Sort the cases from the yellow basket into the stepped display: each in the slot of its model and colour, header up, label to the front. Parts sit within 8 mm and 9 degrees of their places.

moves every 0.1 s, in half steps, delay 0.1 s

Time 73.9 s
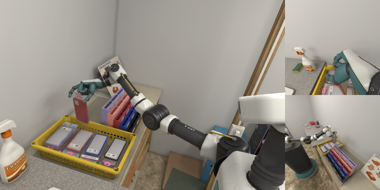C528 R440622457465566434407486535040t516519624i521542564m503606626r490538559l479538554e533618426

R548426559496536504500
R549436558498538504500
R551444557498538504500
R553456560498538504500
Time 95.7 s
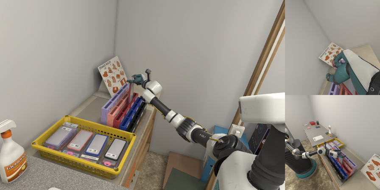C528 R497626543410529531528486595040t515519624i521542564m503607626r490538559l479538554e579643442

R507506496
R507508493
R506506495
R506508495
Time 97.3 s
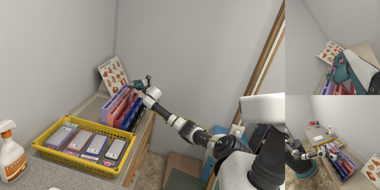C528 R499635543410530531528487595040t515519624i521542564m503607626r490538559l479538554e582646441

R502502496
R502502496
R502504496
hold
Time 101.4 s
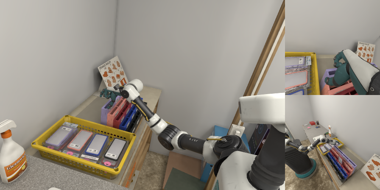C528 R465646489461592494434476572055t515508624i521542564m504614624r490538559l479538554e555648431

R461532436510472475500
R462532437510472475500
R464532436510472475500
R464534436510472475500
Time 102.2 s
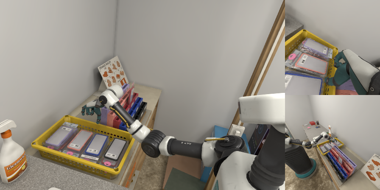C528 R451661466496600499408496540055t515508624i521542564m504614624r490538559l479538554e534647414

R493506480
hold
R503496497500500500500
hold
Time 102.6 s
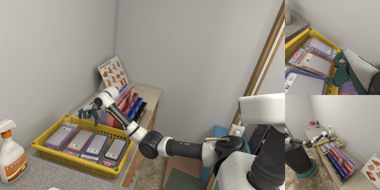C528 R450662463500600500407500536055t515508624i521542564m504614624r490538559l479538554e531646411

hold
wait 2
B495496503
B487490507
B478483512
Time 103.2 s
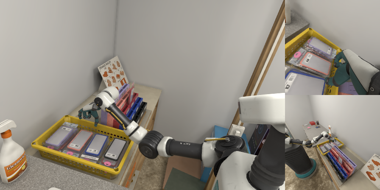C528 R450663462500600500407500535055t515508624i521542564m504614624r490538559l479538554e532645411

B471477515
B466473518
B464471519
B466473519
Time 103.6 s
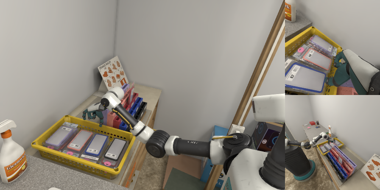C528 R458662462500600500405500532055t515508624i521542564m504614624r490538559l479538554e542646415

B470476517
B477482513
B486489507
hold
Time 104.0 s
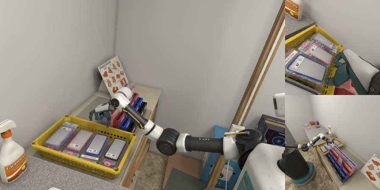C528 R466662463500600500404500527055t515508624i521542564m504614624r490538559l479538554e551645418

hold
hold
hold
hold
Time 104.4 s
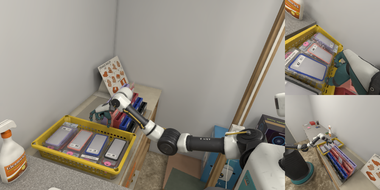C528 R466663462500600500404500527055t515508624i521542564m504614624r490538559l479538554e552645419

hold
hold
hold
hold
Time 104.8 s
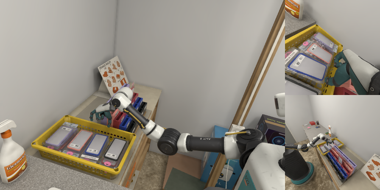C528 R467662463500600500404500527055t515508624i521542564m504614624r490538559l479538554e553646419

hold
R500500479503498500500
R498504459504496499500
R495510435506492497500
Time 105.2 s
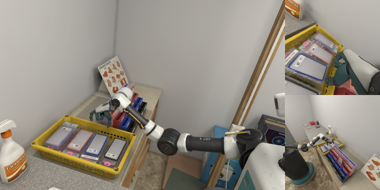C528 R466663462500600501404500526055t515508624i521542564m504614624r490538559l479538554e552646419

R492512419509490498500
R491522406510488496500
R491530400512486495500
R491540406514484495500
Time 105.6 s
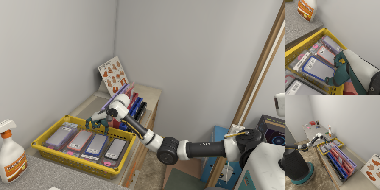C528 R465666447501600506402500520055t515508624i521542564m504614624r490538559l479538554e552652409

R493548420514482495500
R495550446511486498500
R497548470507490499500
R502540487
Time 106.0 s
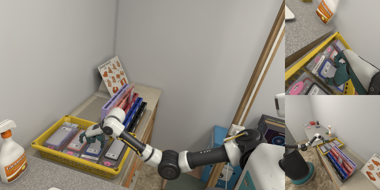C528 R463676431503599516400502509055t515508624i521542564m504614624r490538559l479538554e552659396

R503528495501498499500
R503520497
R500514497
R499506499
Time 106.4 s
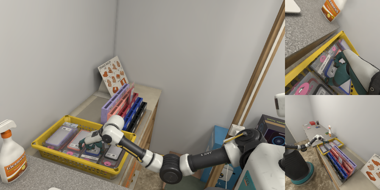C528 R463683430504598517400503507055t515508624i521542564m504614624r490538559l479538554e554662395

R494500500
R492496500
R492496500
R496496498t500501501
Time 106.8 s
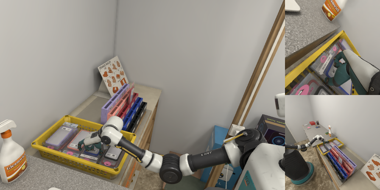C528 R462684430504598517400503507055t515508624i521542564m504614624r490538559l479538554e554661395

R500494494
R501494483500502500500
R500494467500506500500
R500492457500508500500t500500499
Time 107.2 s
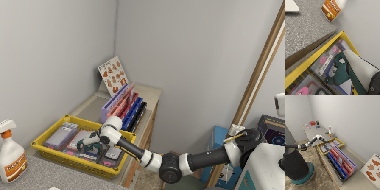C528 R461684429504598517400503507054t515508625i521542564m504614624r490538559l479538554e553660394

R498494459501506501500
R499498474501504501500
R501504489
R503510497
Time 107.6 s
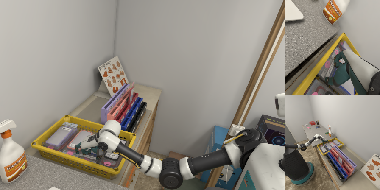C528 R460684422504598517401502512054t515509624i521542564m504614624r490538559l479538554e553661388

R501514499
R501512499
R501506499
R503502497
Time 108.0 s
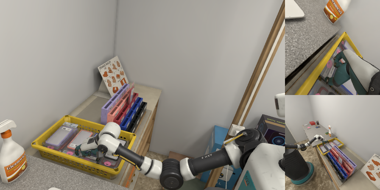C528 R460687422504598517401502512054t515508624i521542564m504614624r490538559l479538554e553662388

hold
hold
Rm500498501
hold
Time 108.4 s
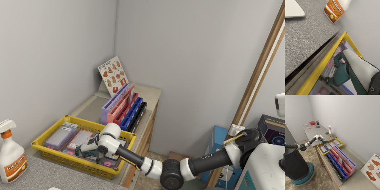C528 R460687422504598517401502512054t515508624i521542564m504614624r490538559l479538554e554662388

R501498499m500497502
hold
hold
Rm499500499
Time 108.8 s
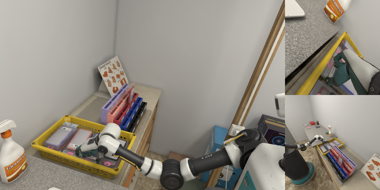C528 R460688422504598517401502512053t515508624i521542564m504612626r490538559l479538554e554662388

Rm499502498
Rm499504497
Rm500504497
Rm501504498
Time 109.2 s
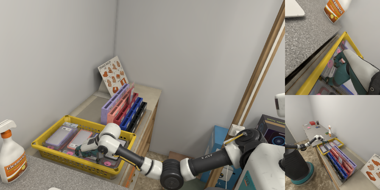C528 R460688422504598517401502512054t515509624i521542564m503614623r490538559l479538554e554662388

Rm501500501
Rt500507500m501492502
Rm500490502
Rm500490502
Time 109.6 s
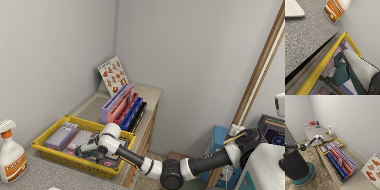C528 R460688422504598517401502512051t515511624i521542564m504612623r490538559l479538554e554662388

Rt500507500m499490501
Rt499510500
Rt499512500m499490501
Rt499512500m500490501
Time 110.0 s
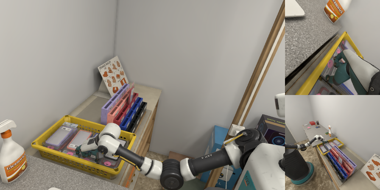C528 R460688422504598517401502512043t515516624i521542564m503606624r490538559l479538554e554662388

hold
Rt500508499
R501498499
hold
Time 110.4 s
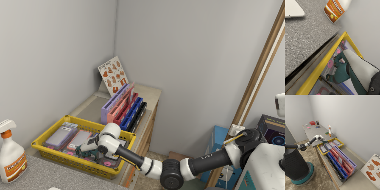C528 R460687422504598517401502512041t515518625i521542564m503605624r490538559l479538554e554662388

hold
R501488499500500500500
R501480499
R500480497500500500500
hold
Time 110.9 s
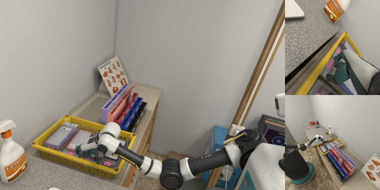C528 R460686423505598517401503512040t515518625i521542564m503605624r490538559l479538554e553662388

R502494496
hold
hold
R501494499499500501500
R503490500496500501500
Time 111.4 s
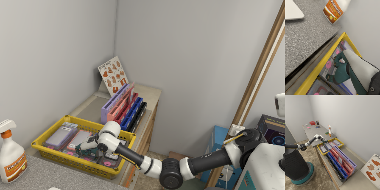C528 R460685422505598517401503512040t515518625i521542564m503605624r490538559l479538554e553661388

R504486502491500502500
R503482503487500504500
R504478504483498505500
R504474504481498506500
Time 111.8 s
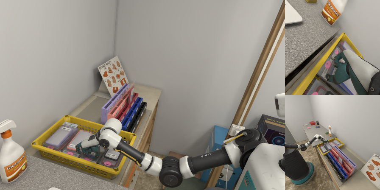C528 R460683423503599510401502512040t515518625i521542564m503605624r490538559l479538554e553661390

R505472506480498507500
R503470506480498507500
R505468509478498506500
R505466509474498507500
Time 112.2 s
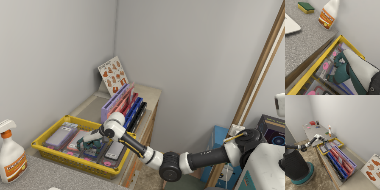C528 R461678424498600496401498510040t515518625i521542564m503605624r490538559l479538554e554661396

R505462514473500508500
R506458519470500508500
R507452520468498510500
R509448525465498509500
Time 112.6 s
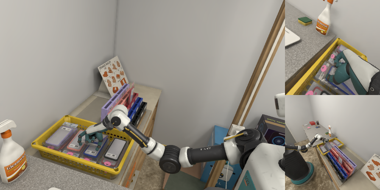C528 R461671427493597476401495510040t515518625i521542564m503605624r490538559l479538554e555659406

R510444529464500511500
R509442535461500511500
R511442536461500511500
R509444535464500508500
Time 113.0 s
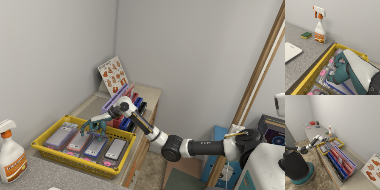C528 R462660432486587453401490511040t515518625i521542564m503605624r490538559l479538554e558654419

R510448532468500507500
R508454527471500507500
R507462523476500506500
R507468520480500505500
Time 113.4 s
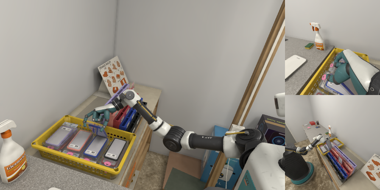C528 R464650438482574435402488514040t515518625i521542564m503605624r490538559l479538554e561648429

R507468520484500503500
R507468520484500503500
R507458520484502503500
R509446525483504505500
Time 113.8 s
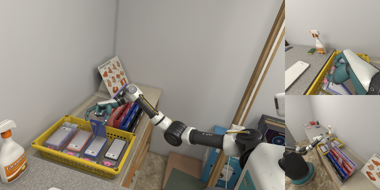C528 R465644443481565426402488515040t515518625i521542564m503605624r490538559l479538554e562644433

R514432531481506503500
R521420538481510503500
R530412543484518501500
R537408547486526499500
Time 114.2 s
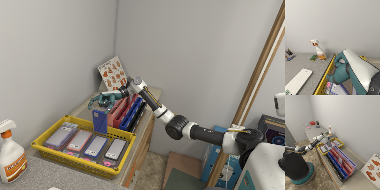C528 R467630450475554420403488522040t515518625i521542564m503605624r490538559l479538554e564638438

R541412549489532497500
R544420552490536495500
R544432552495538497500
R544444552496538498500
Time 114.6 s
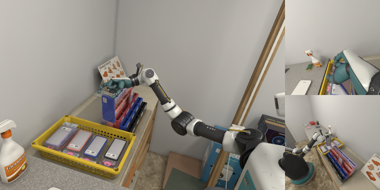C528 R475613461458549424411493545040t515518625i521542564m503605624r490538559l479538554e572636446

R544456555497540497500
R542468556500540497500
R541478558501540499500
R539486559501540501500
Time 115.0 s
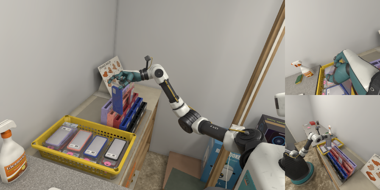C528 R482606473439550438427495568040t515518625i521542564m503605624r490538559l479538554e582636452

R538494560501540501500
R536498562503540503500
R538502563504542502500
R538504563505542503500
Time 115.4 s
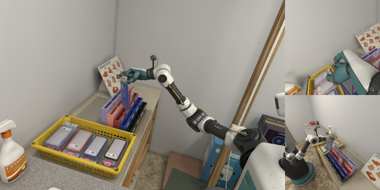C528 R489605487424549458449493586040t515518625i521542564m503605624r490538559l479538554e593636456

R539508562505540506500
R538510563504538507500
R539512564504540507500
R537514569505540509500
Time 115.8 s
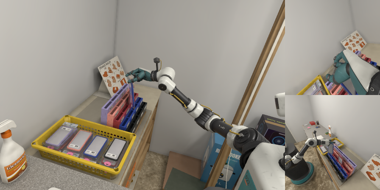C528 R496608502413547483475489596040t515518625i521542564m503605624r490538559l479538554e605635459

R534518568506538513500
R531522574506536516500
R528528579508536517500
R524530581507534520500
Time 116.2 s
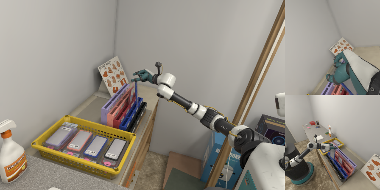C528 R503612518408539509502484599040t515518625i521542564m503604624r490538559l479538554e612635460

R518530575509528522500
R513524566509524519500
R509516546506516513500
R506508527504510510500
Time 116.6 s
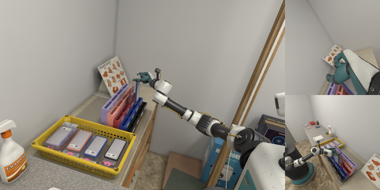C528 R506618534408526528523480595040t515518625i521542564m503604624r490538559l479538554e608643457

R504502513503506506500
hold
hold
hold
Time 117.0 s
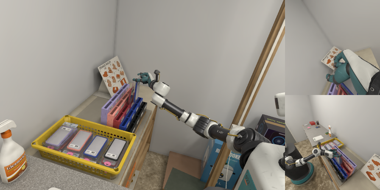C528 R507619537408523531527480594040t515518625i521542564m503604624r490538559l479538554e604645455

hold
hold
R502494496
hold
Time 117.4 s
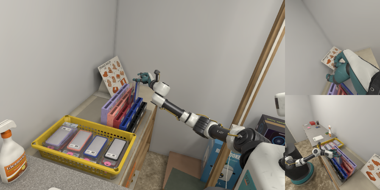C528 R507619537408523531527480594040t515518625i521542564m503604624r490538559l479538554e604645455

hold
hold
R503498497
R503502497
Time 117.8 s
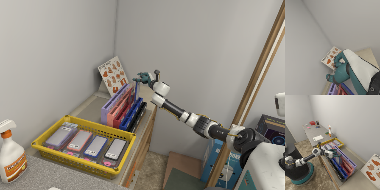C528 R507619537408523531527480594040t515518625i521542564m503604624r490538559l479538554e604645455

R502506496
R502508496501498501500
R502510496
R503508497
